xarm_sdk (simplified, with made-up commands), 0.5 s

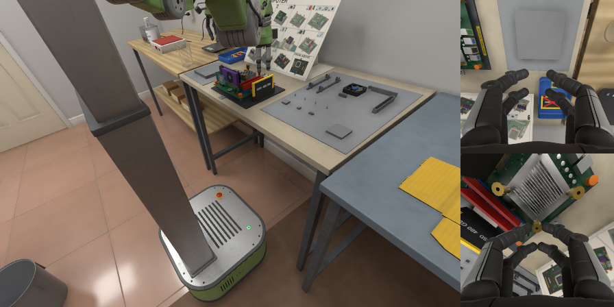R 461 87 873, 0 0 -100, 69 72 0, 14, tips 18 -15 146, 18 15 147, -18 7 144, -18 -8 144. L 460 398 952, 0 0 -100, 4 100 0, 28, tips 18 22 146, 18 -22 147, -18 -23 147, -18 22 146. Base. Camera -132 -549 1193, 37 65 -66, 80 -59 -13
right.set_servo_cartesian([461.5, 86.7, 872.5, 180.0, -0.1, 136.4])
right.set_gripper_position(93)
right.move_thumb(18.1, -14.8, 146.3)
right.move_index(18.4, 15.0, 146.6)
right.move_middle(-18.4, 7.2, 144.3)
right.move_ring(-18.4, -7.6, 144.1)
left.set_servo_cartesian([460.0, 398.2, 951.8, 179.9, 0.0, 177.7])
left.set_gripper_position(188)
left.move_thumb(18.4, 22.0, 146.2)
left.move_index(18.4, -21.9, 146.9)
left.move_middle(-18.4, -22.6, 146.6)
left.move_ring(-18.4, 22.4, 146.5)
base.move(0.0, 0.0, 0.0)

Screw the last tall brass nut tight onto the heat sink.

right.set_servo_cartesian([464.5, 106.5, 871.7, 180.1, 0.0, 205.1])
right.set_gripper_position(136)
right.move_thumb(18.1, -17.4, 146.3)
right.move_index(18.4, 17.5, 146.6)
right.move_middle(-18.4, 16.4, 145.8)
right.move_ring(-18.4, -15.9, 145.6)
left.set_servo_cartesian([460.1, 398.3, 951.8, 179.9, 0.0, 177.7])
left.set_gripper_position(187)
left.move_index(18.4, -21.3, 146.8)
left.move_middle(-18.4, -22.7, 146.6)
left.move_ring(-18.4, 22.5, 146.4)
base.move(-0.1, 0.0, 0.0)
